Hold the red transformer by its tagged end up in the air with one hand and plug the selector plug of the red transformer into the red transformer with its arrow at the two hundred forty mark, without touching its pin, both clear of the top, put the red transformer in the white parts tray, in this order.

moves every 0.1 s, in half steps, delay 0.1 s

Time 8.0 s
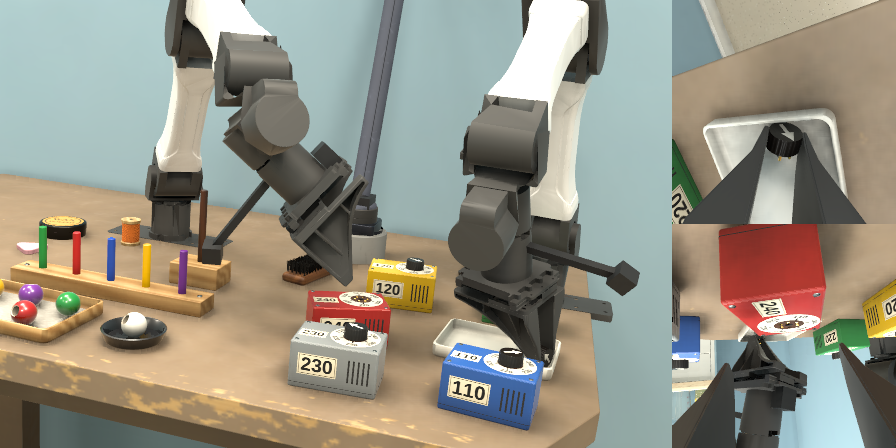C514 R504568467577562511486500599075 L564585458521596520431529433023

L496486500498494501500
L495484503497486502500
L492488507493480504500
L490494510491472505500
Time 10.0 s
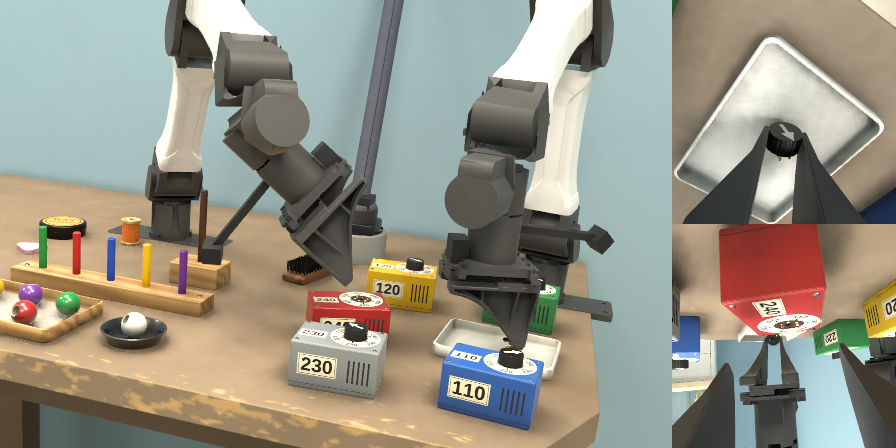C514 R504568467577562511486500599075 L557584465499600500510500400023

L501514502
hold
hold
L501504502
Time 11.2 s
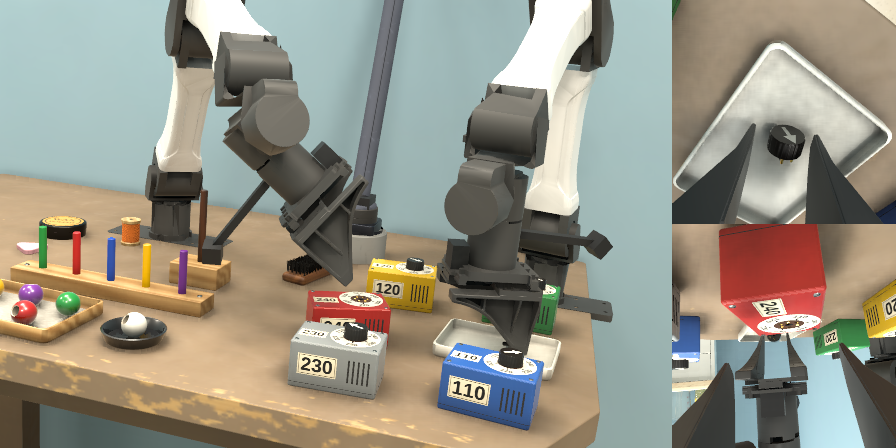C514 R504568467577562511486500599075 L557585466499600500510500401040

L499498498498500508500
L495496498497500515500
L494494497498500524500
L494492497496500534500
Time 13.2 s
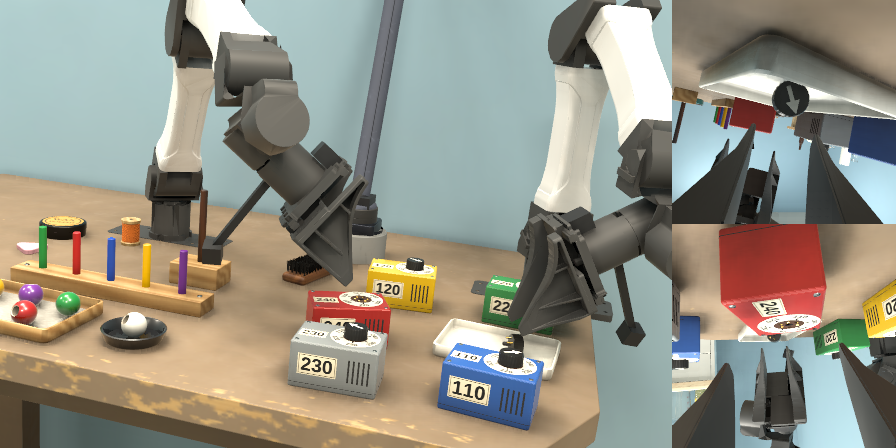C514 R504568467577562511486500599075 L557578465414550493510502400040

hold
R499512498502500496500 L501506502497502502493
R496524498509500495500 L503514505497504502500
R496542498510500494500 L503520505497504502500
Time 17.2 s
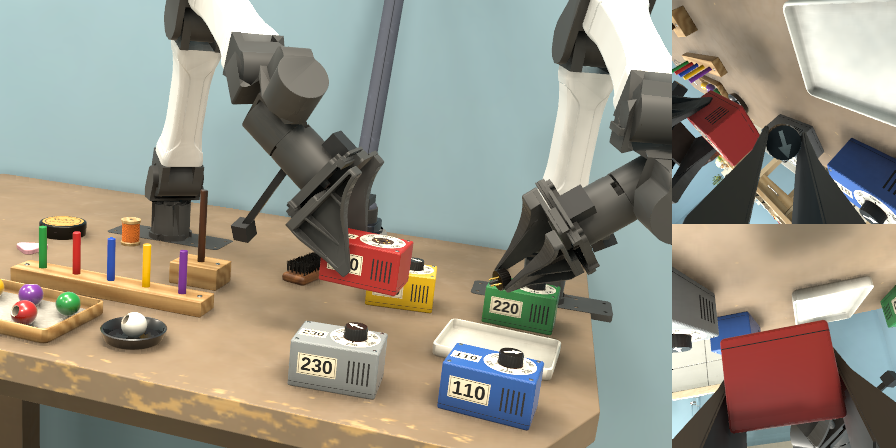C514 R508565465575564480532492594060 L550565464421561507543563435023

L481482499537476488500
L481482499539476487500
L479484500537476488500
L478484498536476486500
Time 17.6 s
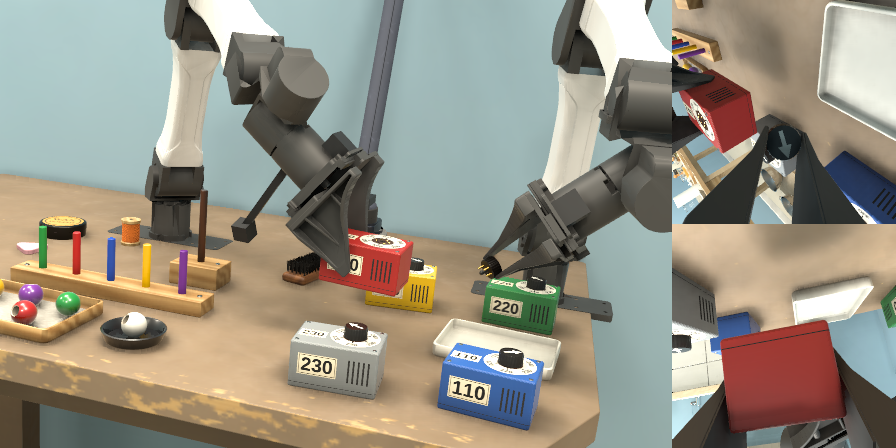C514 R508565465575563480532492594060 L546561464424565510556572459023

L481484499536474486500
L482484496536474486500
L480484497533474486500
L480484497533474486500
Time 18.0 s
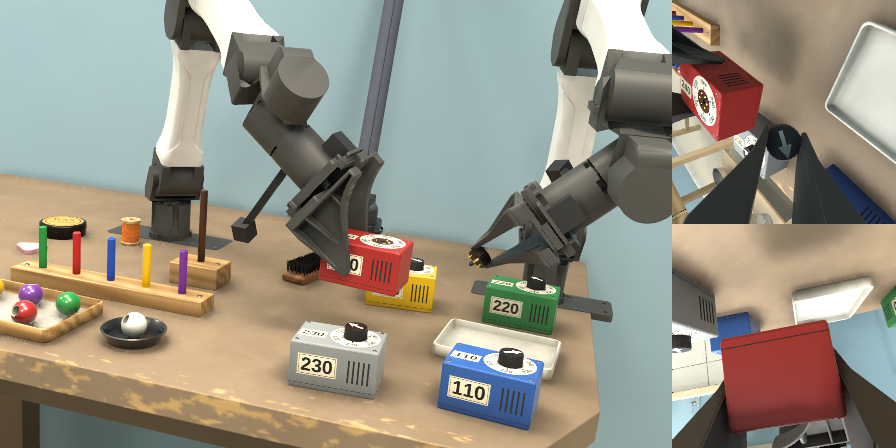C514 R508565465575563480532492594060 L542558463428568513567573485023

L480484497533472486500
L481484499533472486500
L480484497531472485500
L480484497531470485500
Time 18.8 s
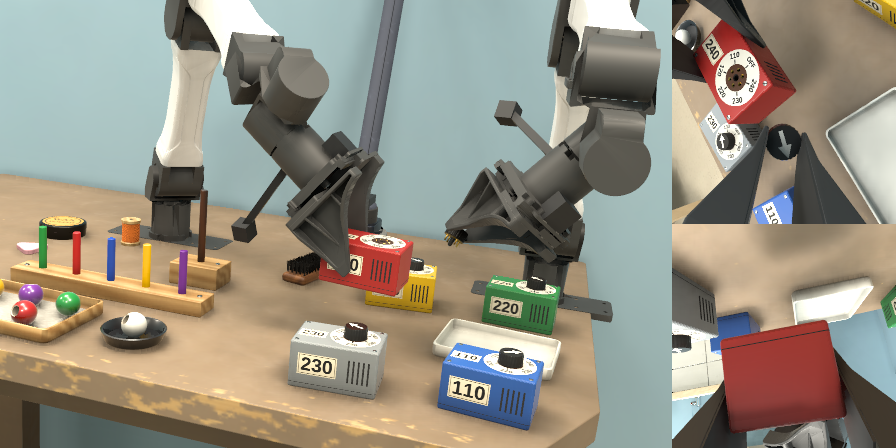C514 R508565465575563480532492594060 L534551462436575516574555539023

L481482499528468484500
L481482499526468485500
L480482497526468485500
L479484496524468486500
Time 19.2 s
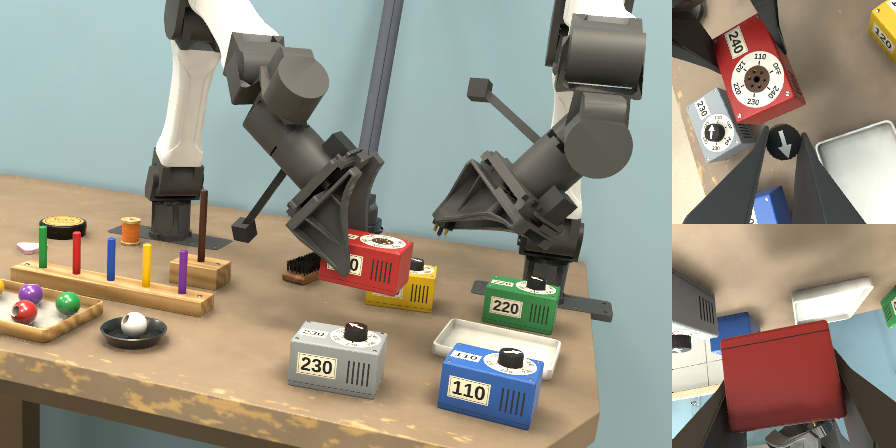C514 R508565465575563480532492594060 L530548462440578517568539562023

L480484497524466486500
L481482499523466484500
L481480499523466484500
L480480497523466484500
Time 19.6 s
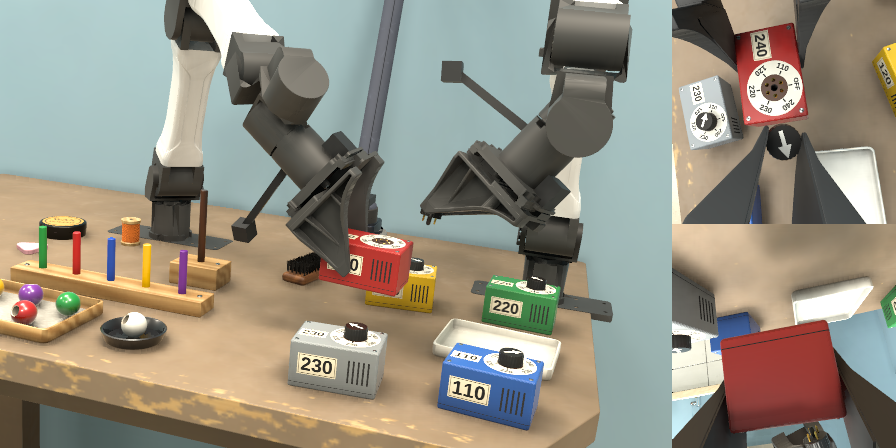C514 R508565465575563480532492594060 L526545461444581516555522580023

L478484498523464487500
L476490498522464485500
L471504502518468487500
L467518507515474489500
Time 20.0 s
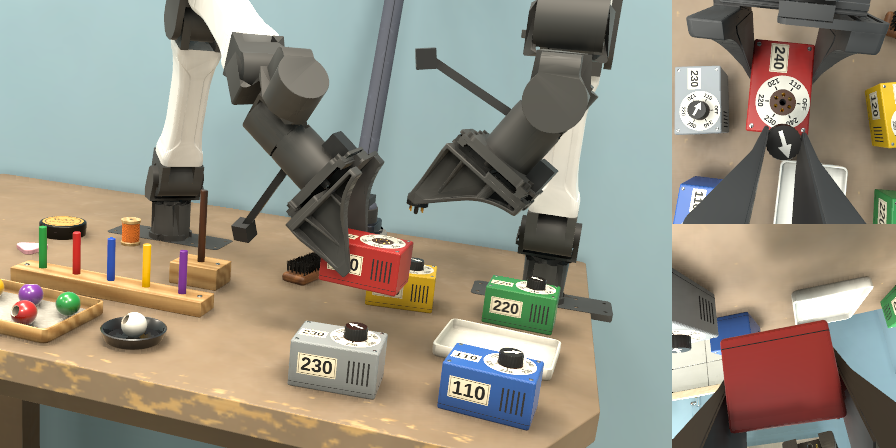C514 R508565465575563480532492594060 L522543461447584516537505593023

L468524509510482494500
L474524508
L486516503501496497500
hold
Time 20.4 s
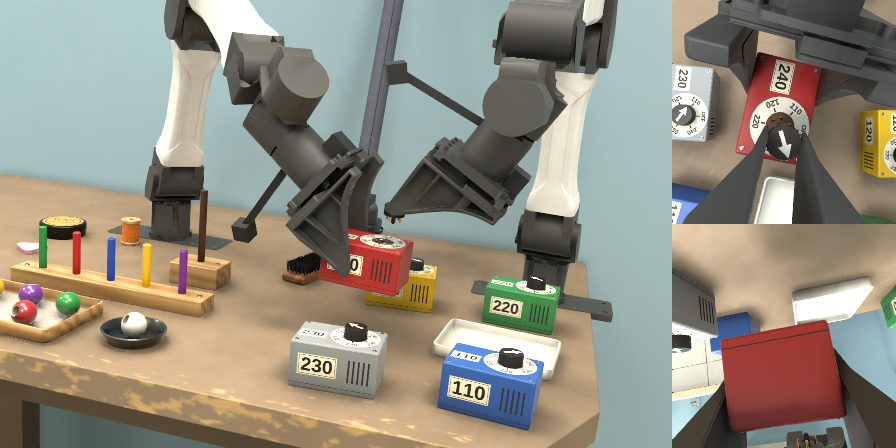C514 R508565465575563480532492594060 L516547463449584516528498596023

hold
hold
L496502500498498501500
L492506502498498504500
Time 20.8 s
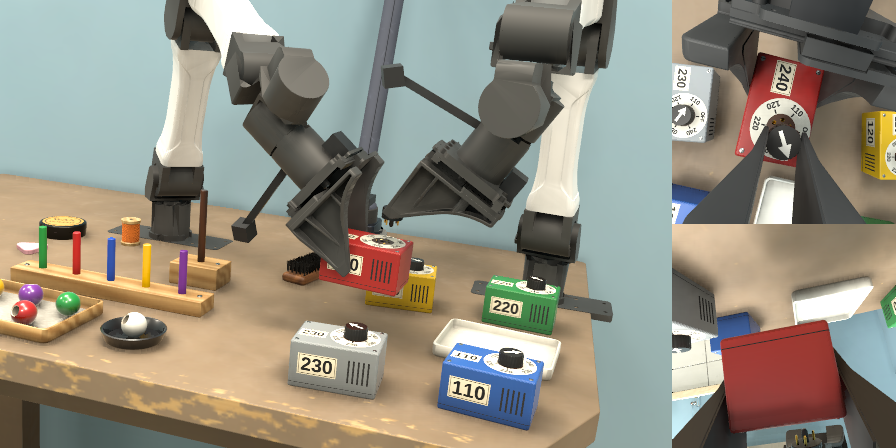C514 R508565465575563480532492594060 L516547463449585516527498596023

L490514503498496504500
L489518504498496504500
L490518503
L493516499
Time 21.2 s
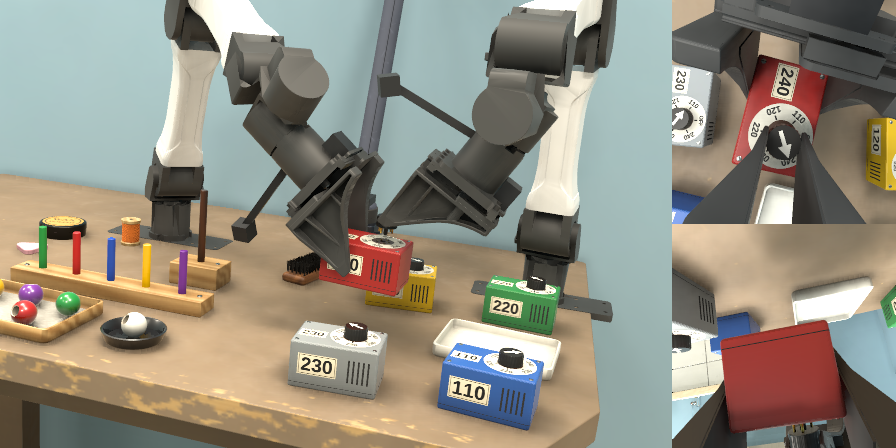C514 R508565465575563480532492594060 L514550463447584513525500597023

L497512499
L497510499
L497508499
hold
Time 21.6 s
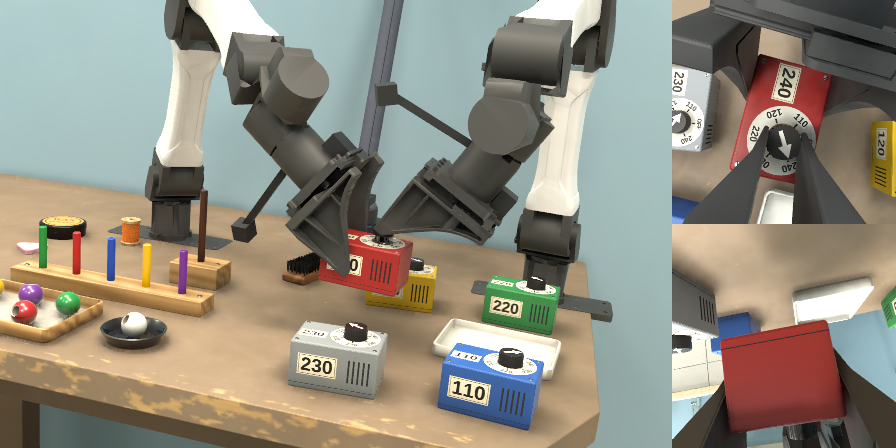C514 R508565465574564480533492594060 L514552463447584513525501597023

hold
R526458481484494484500 L505510502501500497500
R531448478480492481500 L508518502500500496500
R541430472474490474500 L508520502500502496500
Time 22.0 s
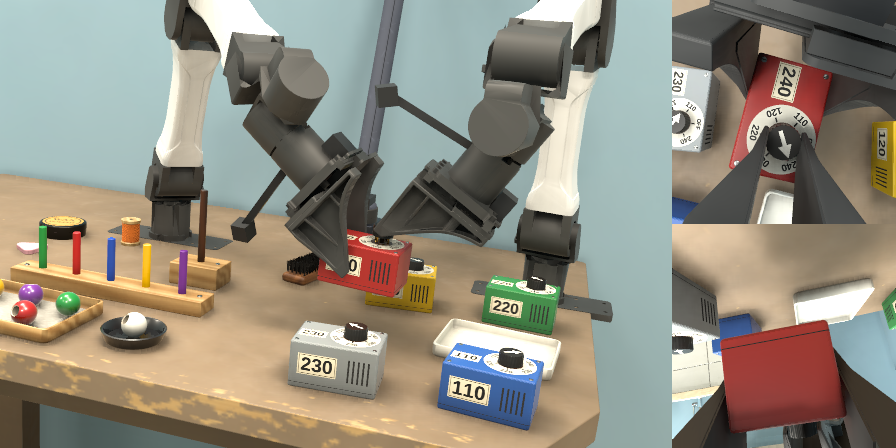C514 R508565465574564479533492594060 L514553464447583513525501597023

R554412465467486466500 L509520504502502495500
R565390461460482458500 L508522507503502494500
R578372458453478453500 L508528507505502493500
R585352456447474447500 L509534508
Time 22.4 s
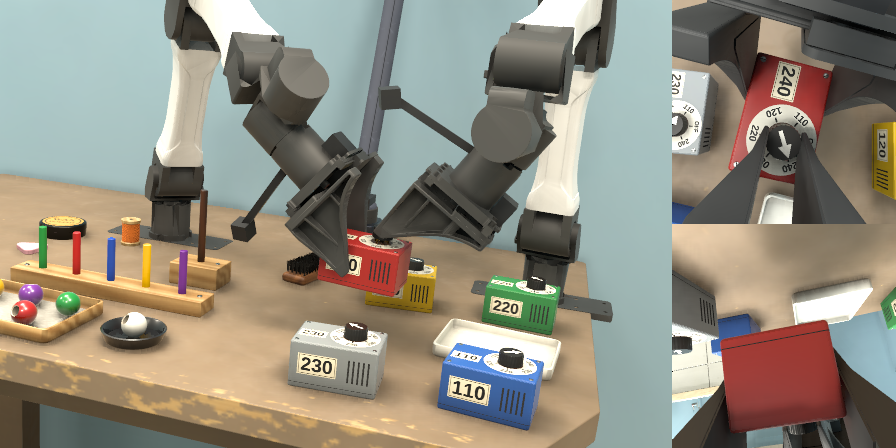C514 R508564465575563479532492594060 L514554464445582514526501596023

R593334454441470441500 L510538510506502490500
R601322452436466435500 L510540510
R608312450431464431500 L512542509504502486500
R608310450429464432500 L512540509504502486500
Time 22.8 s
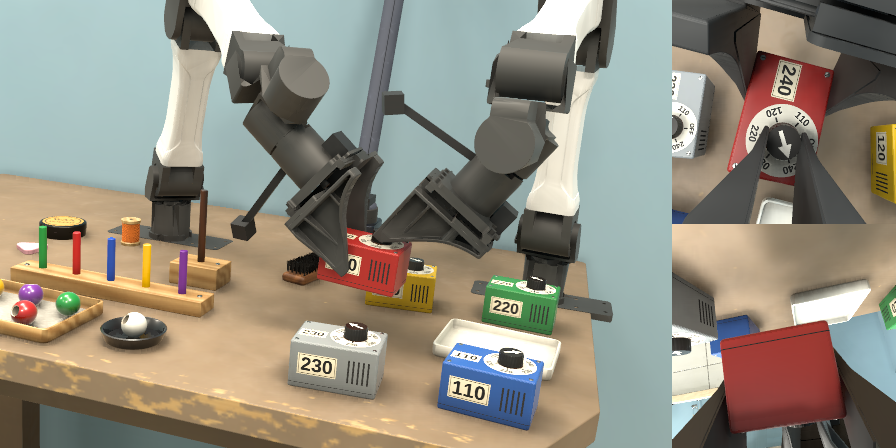C514 R509563466575562480532492594059 L514555464444581516526500596023

R603316451433466435500 L511536507505502488500
R585344452442470443500 L510526506503502489500
R567376453451478454500 L511518499499500489500
R550406458461484464500 L510512494496500489500
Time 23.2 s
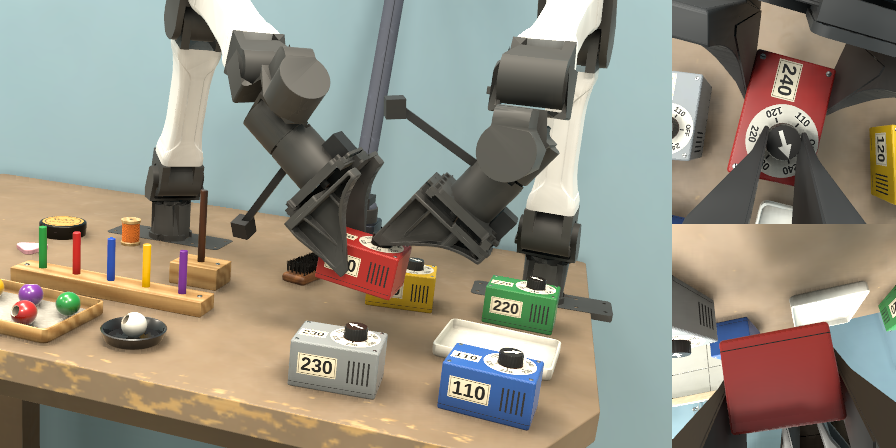C514 R508564466575564480533491594060 L514556465442580517527499596023

R533436465472490475500 L508506491495498491500
R519462473481494483500 L502496492495498496500
R511482482488496491500 L499488494497500502500
R512484489491496492500 L498488497
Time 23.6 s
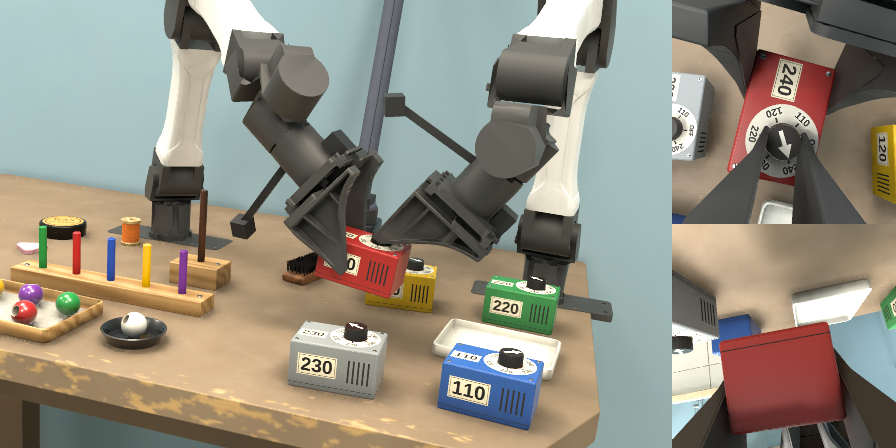C514 R507564466573565479534492594060 L514555464442580516526500596023

R513484490 L495490498498500504500
hold
R511482491
R511480491 L496490500500500504517
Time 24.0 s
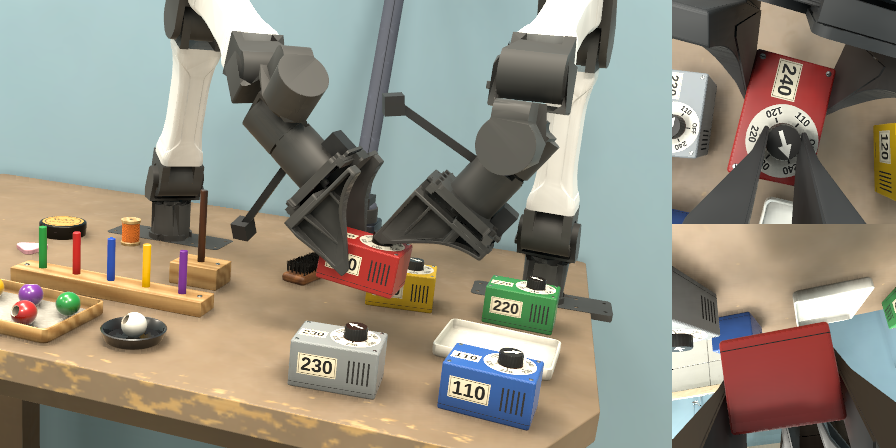C514 R507565465574564479534493594060 L514554464443581515527501596023

R516474488490496490500 L498494501499500503500
R522466485489494488500 L501498502500500500500
R522464483488494486500 L504496500
R525466483 L510490494
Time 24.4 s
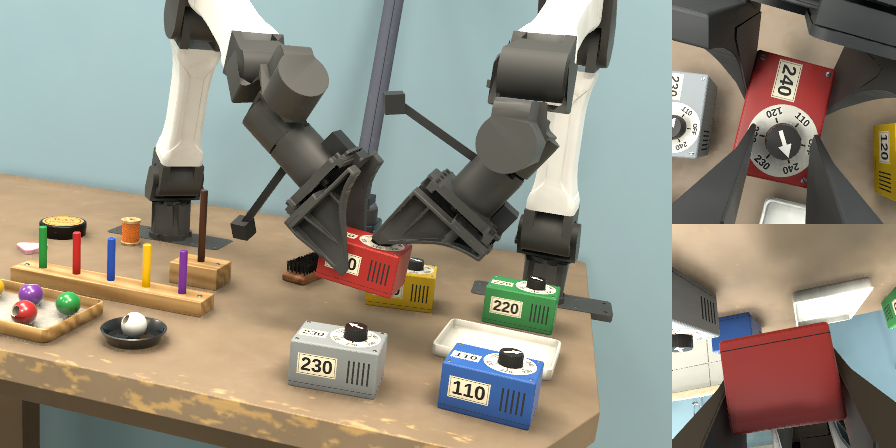C514 R507564465574564479533493594060 L514554464443580515526501596040

R540474486 L519482480498500497500
R561478486488496486500 L529478463495502496500
R594482488485498486500 L540480436491502492500
R619486490484498484500 L548486411486502487500
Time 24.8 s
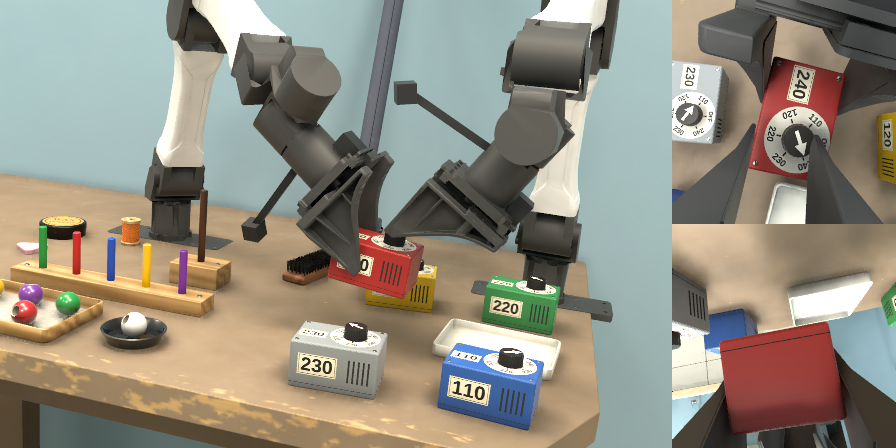C514 R512565466574563479533492594060 L518551459444582513527502596040

R630484490485498481500 L555494395484500484500
R632482489485498481500 L558498391483500482500
R627486488 L555498390485500481500
R616490485486498483500 L548496399486502483500
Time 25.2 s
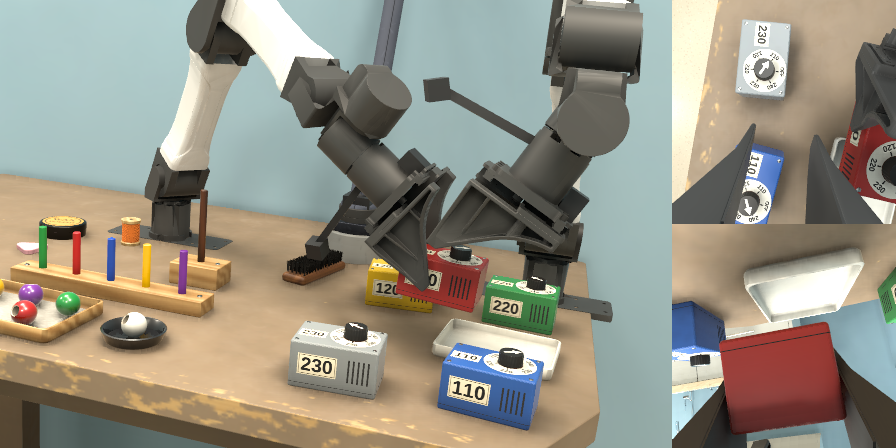C514 R532568467576561477534493594060 L528549439452588504527511596040

R602494486486498483500 L538500421490502487500
R590496484 L528502447493502492500
R566498483486498483500 L516504472497500495500
R547498482
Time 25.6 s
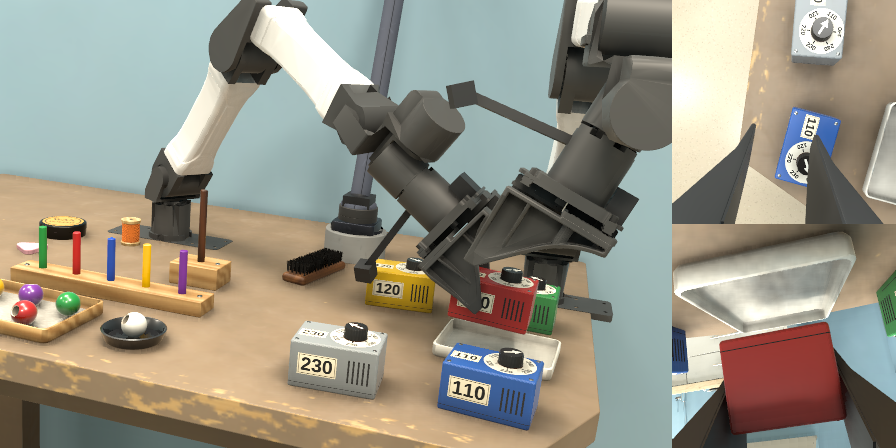C514 R546574467577560477534494594060 L534549425459591498529515595040

R533492481
R523490480487500485500
R517496486489500488500
R513504490493500492500
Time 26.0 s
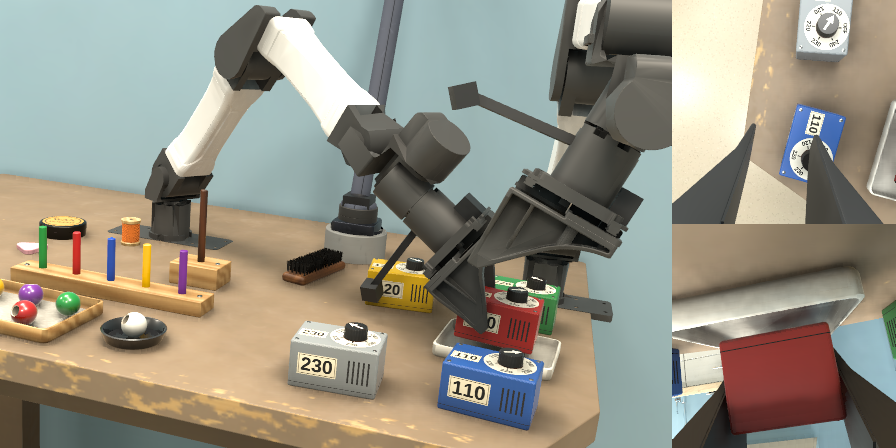C514 R548580468577560476534494594060 L534549424459591497529516595040

R508510493495500496500
R507510496499502498500
R502512496500502500500
hold
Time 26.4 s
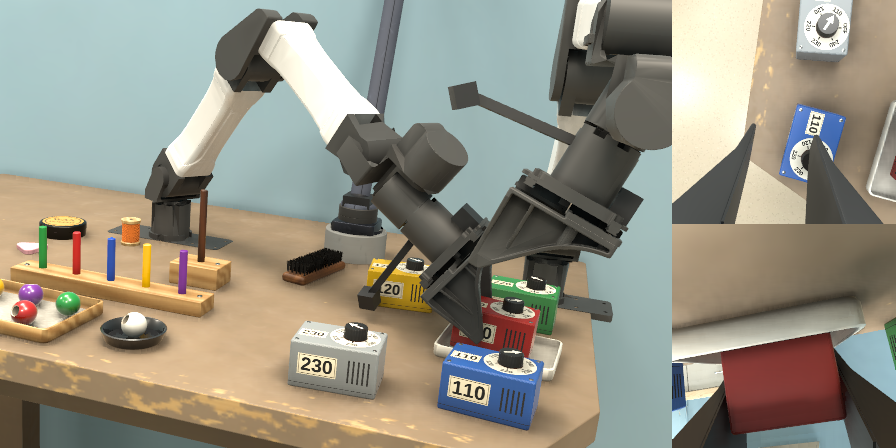C514 R547583468576561477534493594060 L534549424459591497529516595040

hold
hold
R500504500500500500515
R499500503
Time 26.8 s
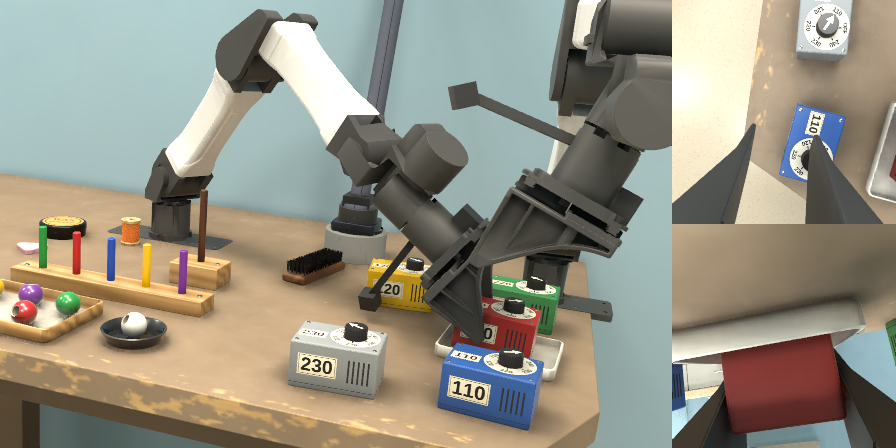C514 R547583468576561477534494594060 L534549424459591497529516595040

R498494504
R495482503
R493466504
R487452505
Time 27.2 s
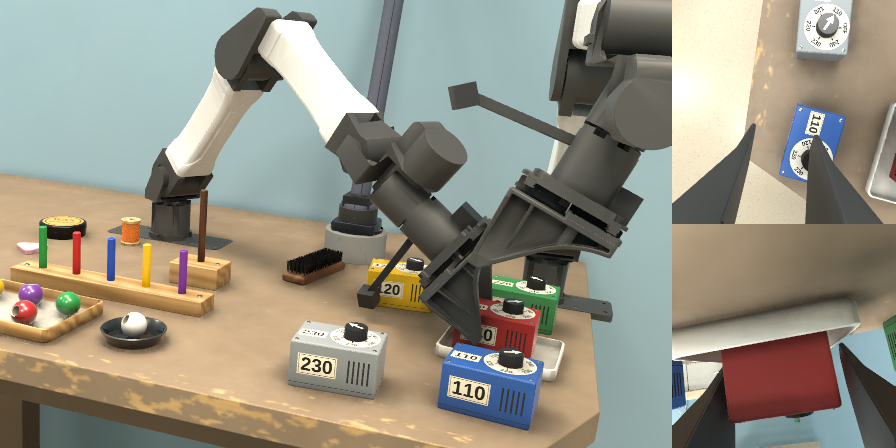C514 R547581469576561477534494594075 L534549424459591497529516595040

R479442507
R474432510
R466430513
R461434516
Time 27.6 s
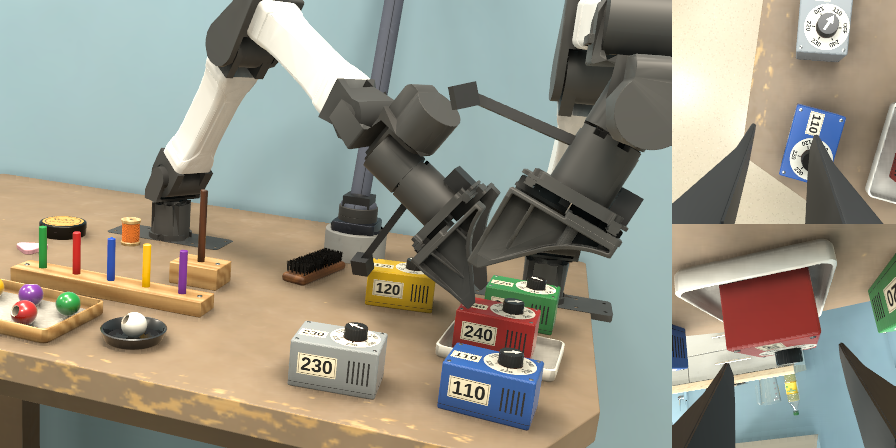C514 R543571470576560476534494594075 L534549424459591497529516595040

R464448514
R475464512
R484482509
hold
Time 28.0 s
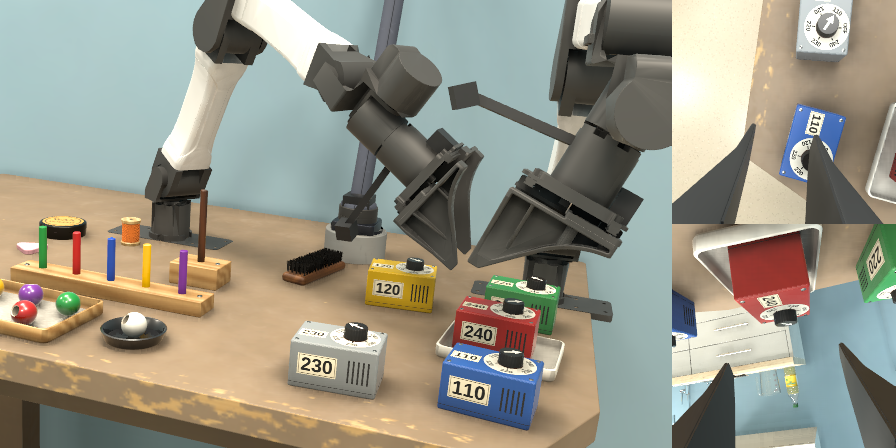C514 R537562472576560476535494594075 L534549424459591497529516595040

hold
hold
hold
hold
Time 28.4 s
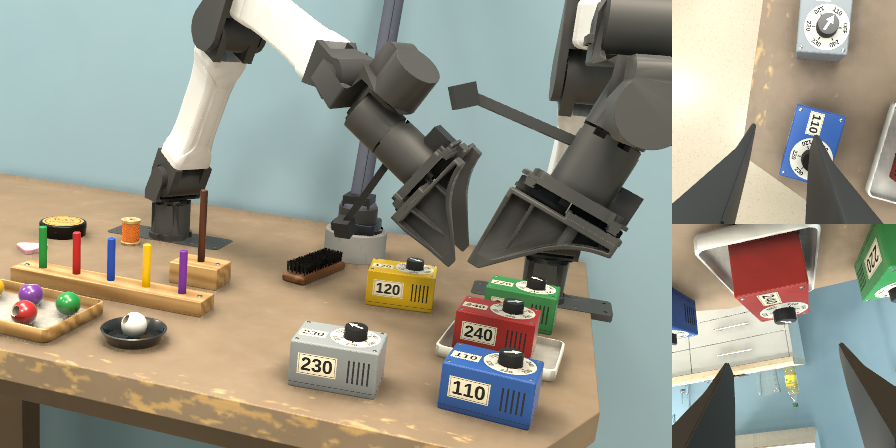C514 R537561472576560476535494594075 L534549424459591497529516595040

hold
hold
hold
hold
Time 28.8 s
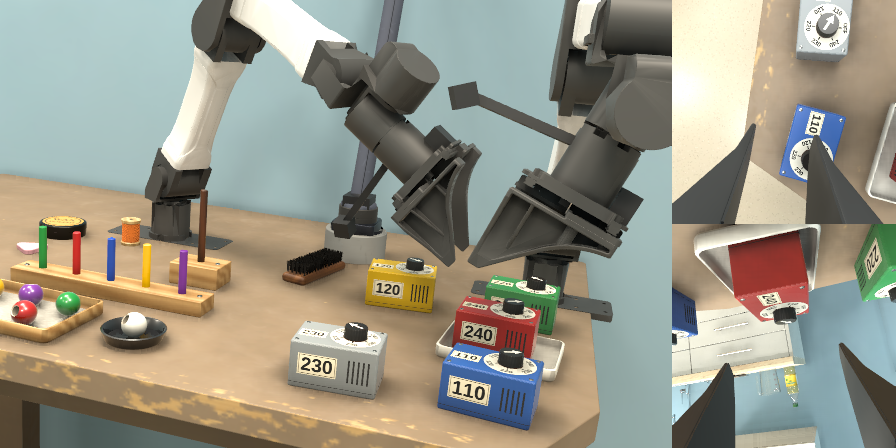C514 R537561472576560476535494594075 L534549424459591497529516595040

hold
hold
hold
hold
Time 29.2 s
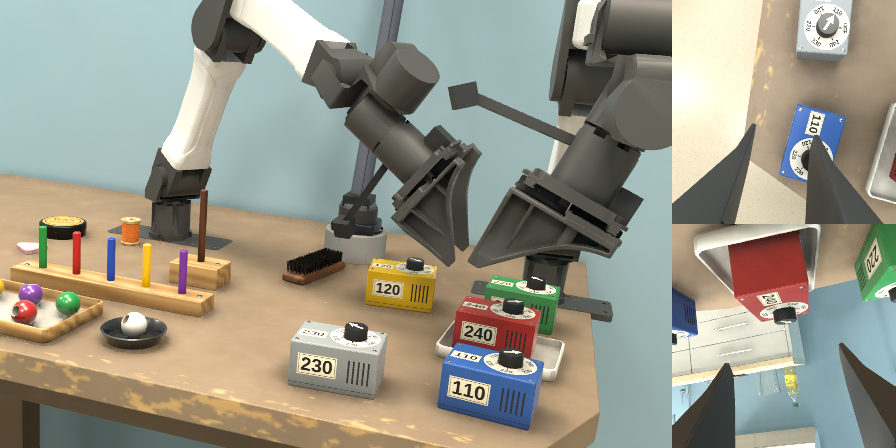C514 R537561472576560476535494594075 L534549424459591497529516595040

R499498503
hold
hold
hold
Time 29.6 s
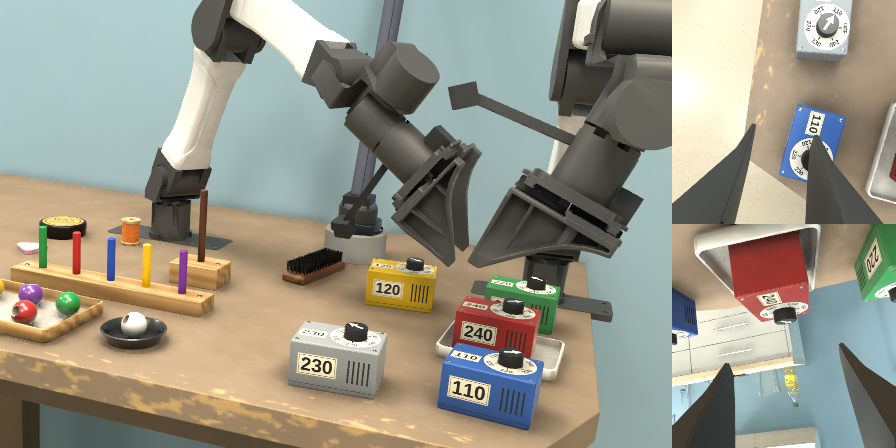C514 R537561472576560476535494594075 L534549424459591497529516595040

done
